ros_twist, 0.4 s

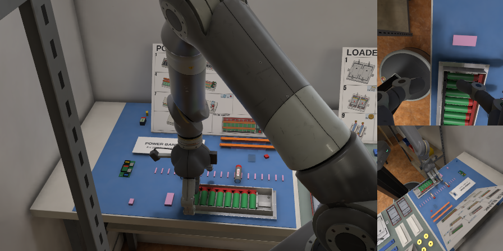R 521 -23 56, -5 5 -100, 69 -72 -7, 54, tips 0 -38 165, 30 124 158, 0 39 170, -30 125 157. Base. Camera -150 449 860, 67 -47 -57, -60 -79 -5

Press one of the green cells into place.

twist: {linear: {x: -0.001, y: 0.001, z: -0.030}, angular: {x: 0.00, y: 0.00, z: 0.00}}
gripper: {position: 0.069}
thumb: {thumb_x: 0.000, thumb_y: -0.006, thumb_z: 0.005}
index: {index_x: 0.000, index_y: 0.000, index_z: 0.000}
middle: {middle_x: 0.000, middle_y: 0.010, middle_z: 0.007}
ring: {ring_x: 0.000, ring_y: 0.000, ring_z: 0.000}
cmd_vel: {linear: {x: 0.000, y: 0.000}, angular: {z: 0.000}}
